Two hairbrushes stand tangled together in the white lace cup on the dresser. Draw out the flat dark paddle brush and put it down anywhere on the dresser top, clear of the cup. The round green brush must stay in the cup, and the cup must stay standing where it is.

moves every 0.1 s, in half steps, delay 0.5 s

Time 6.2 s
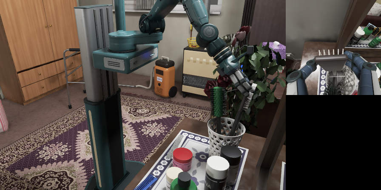C526 R587575419557568453449484416048t500466622i510528623m490528623e533499482

R482464495
hold
hold
hold
R473496490498498500500
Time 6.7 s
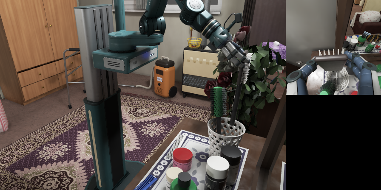C526 R578550417568558455447497415047t500466622i510528623m490528623e521486486

R447490482498498502500
R423492481504500502500
R409502488512506501500
R406522504524514498500
R409542520534524494500
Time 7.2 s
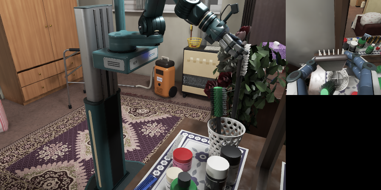C526 R577545417570556456447500415047t500466622i510528623m490528623e519484487

R422562531541532487500
R436578536543536483500
R452590535543538481500
R464596534543538479500
R476598534543538479500e493530458
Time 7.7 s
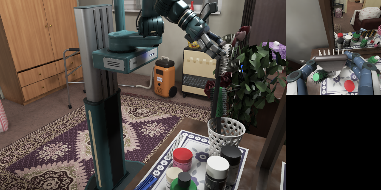C526 R557545414568560458444506418047t500466622i510528623m490528623e512483487

R484596533543540477500e496542466
R492594535543540477500e496550464
R496590534541540477500
R500584530541540477500
R504580530541540477500
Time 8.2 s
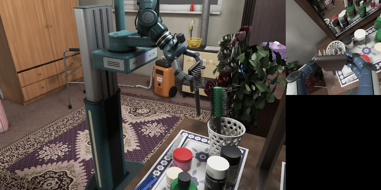C526 R542566423565565461426543449047t500466622i510528623m490528623e507484480

R510574529541540477500
R514568531541540477500
R516562533543540479500
R518558533543540479500
R522554531543540479500
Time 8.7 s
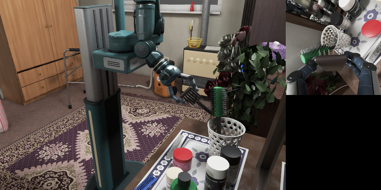C526 R540590432565566462429570499047t500466622i510528623m490528623e505498467

R524550530543540481500
R526548532543540483500e538532501
R526546534543540485500
R528544536543540487500
R530542536543542487500
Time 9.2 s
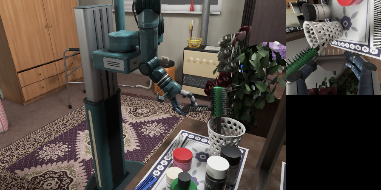C526 R545608440565566463454573550047t500466622i510528623m490528623e507514457

R530542536543542489500
R531544538544542493500
R531546538542542495500
R529548538538542495500
R524548532532536498500
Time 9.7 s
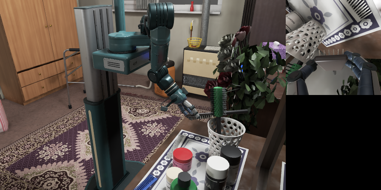C526 R552620449562571467490549587047t500466622i510528623m490528623e518525455

R520548527526530500500
R513544515518520501500
R505536508510510499500
R498520502
hold
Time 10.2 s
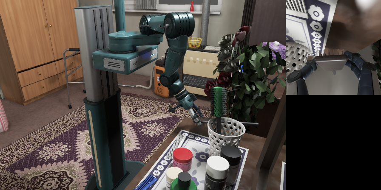C526 R561632459556578472529513595047t500466622i510528623m490528623e535534461

hold
R498506500t500525494i500480495m500479494
Rt500509499i500493499m500493499
Rt500499500i500501500m500501500
Rt500498500i500502500m500502500
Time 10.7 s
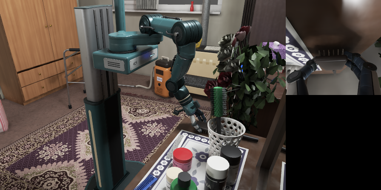C526 R564641463552582475544499590047t500466622i510527622m490528623e542541465

Rt500498500i500504501m500504500
Rt500497500i500505501m500505500
Rt500491500i500517501m500513500
Rt500490500i500520501
Rt500494500i500523501
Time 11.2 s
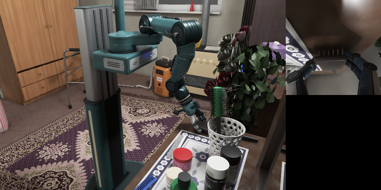C526 R564642463552582476544499590050t500464622i510528622m490528623e542541465

Rt500501500i500521500
Ri500517499
hold
R496502502
R490486505i500503500
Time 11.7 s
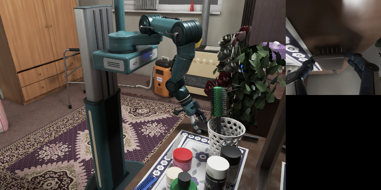C526 R564641463552582475544499590066t500455622i510533622m490539623e542541465

R480468507i500496500
R473450510i500491501
R467438512i500490501
R465430514e460422509
R465430516e451420523
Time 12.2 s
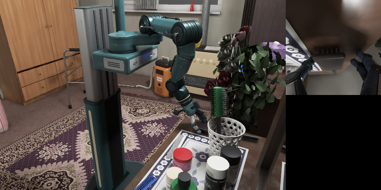C526 R564642464552582476544499590077t500456622i510553622m490542623e542541465

R469440514i500498500e454428529
R475454510e464440526
R484476505
hold
hold
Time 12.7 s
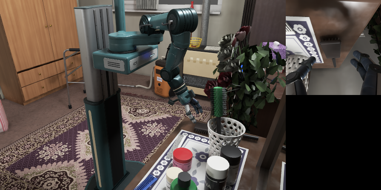C526 R558628467551582475544499590073t500456622i510545623m490542623e535528464

hold
hold
hold
hold
hold
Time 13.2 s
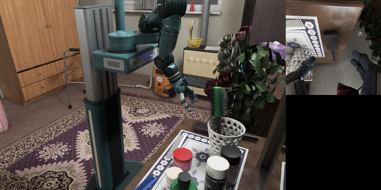C526 R553617469551582475544500590072t500456622i510543623m490542623e528516469

hold
hold
hold
hold
hold
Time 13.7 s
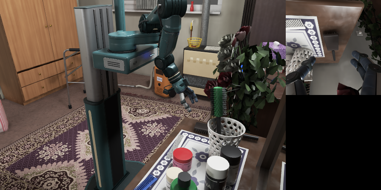C526 R553617469551582475544499590072t500456622i510543623m490542623e528516469

hold
hold
hold
hold
hold
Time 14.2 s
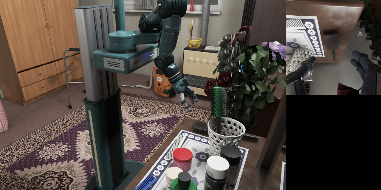C526 R553617469551582475544499590072t500456622i510543623m490542623e528516469

done
